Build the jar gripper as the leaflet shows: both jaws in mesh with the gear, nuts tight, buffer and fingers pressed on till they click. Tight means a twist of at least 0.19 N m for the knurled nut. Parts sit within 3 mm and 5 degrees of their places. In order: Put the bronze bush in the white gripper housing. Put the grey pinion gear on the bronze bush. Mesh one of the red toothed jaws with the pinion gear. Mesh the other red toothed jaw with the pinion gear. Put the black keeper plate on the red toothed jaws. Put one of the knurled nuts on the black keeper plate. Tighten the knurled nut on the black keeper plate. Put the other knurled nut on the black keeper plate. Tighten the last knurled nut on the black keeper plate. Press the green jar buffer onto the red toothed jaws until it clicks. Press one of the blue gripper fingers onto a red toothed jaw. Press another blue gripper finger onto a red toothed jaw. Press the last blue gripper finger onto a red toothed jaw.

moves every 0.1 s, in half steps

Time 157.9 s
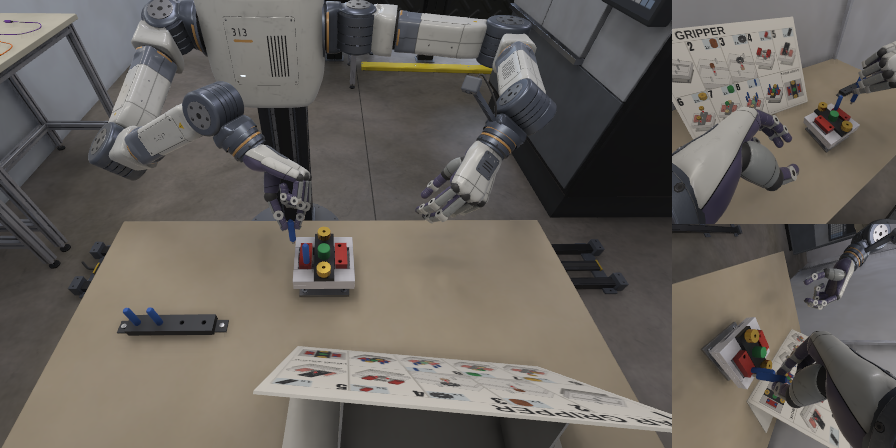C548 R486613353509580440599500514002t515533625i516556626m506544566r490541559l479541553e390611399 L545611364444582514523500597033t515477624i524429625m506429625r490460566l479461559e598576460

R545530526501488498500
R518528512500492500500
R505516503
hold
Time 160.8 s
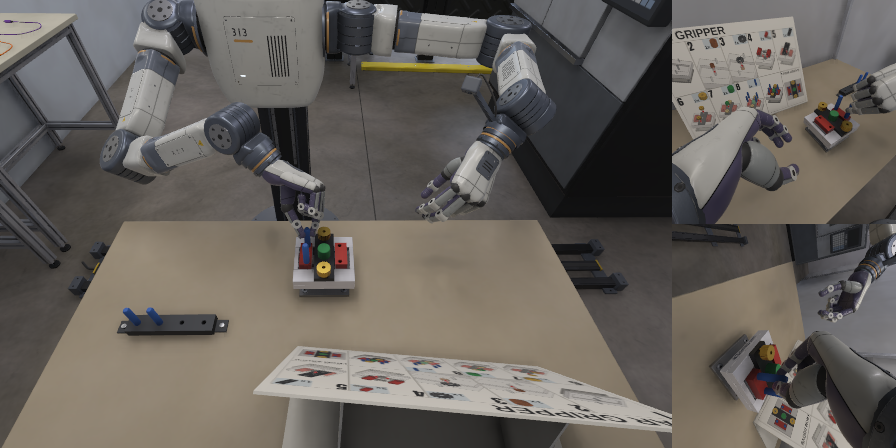C548 R490622355512580441598500519000t514535624i516555626m507545563r490543556l478542551e392617402 L545611364444582514523500597033t515477624i524429625m506429625r490460566l479461559e598576460

R500492500
R500490500t507531485i506471484r500501499
Rt506527488i505475488
Rt506530486i506472486
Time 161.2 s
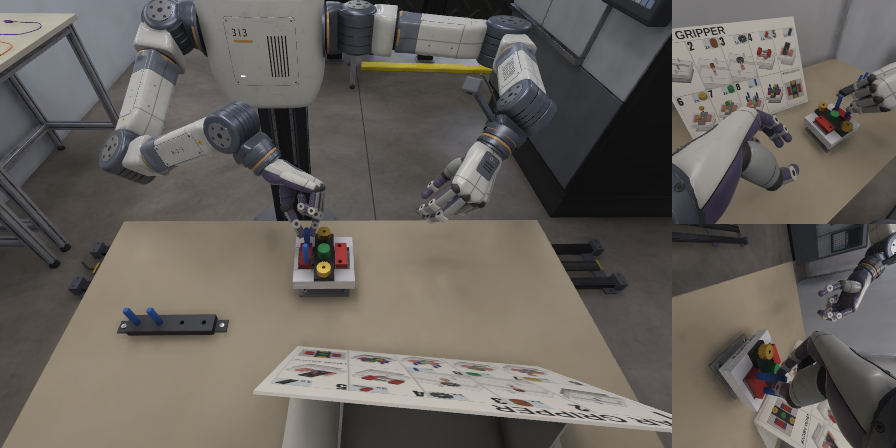C548 R490622355511580441598500519000t515535624i516555626m507545563r490543556l478542551e392616401 L545611364444582514523500597033t515477624i524429625m506429625r490460566l479461559e598576460

Rt506533484i506469483
Rt506534483i507468482
hold
Rt503518494i503482493
R501498503t500499500i499500500
R501500503t500498500i500502500
Rt500496500i499504500
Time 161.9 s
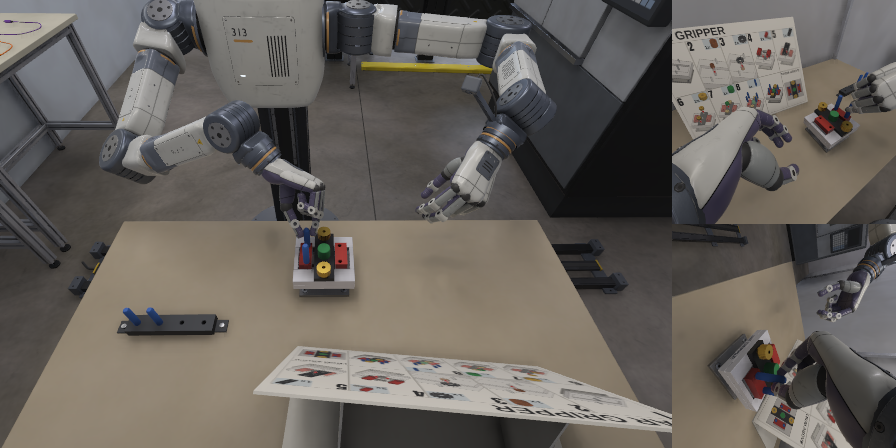C548 R490621355512580441598500519004t515532625i516557626m507545563r490543556l478542551e392616401 L545611364444582514523500597033t515477624i524429625m506429625r490460566l479461559e598576460

Rt500494499i499509499m500500502r500499502l500499501
Ri499509499m500497504r500496504l501498505
Rt500498500i499506500m500499507r500499505l500499503
Rt500501500i500502500m500500504r500499503l501498505
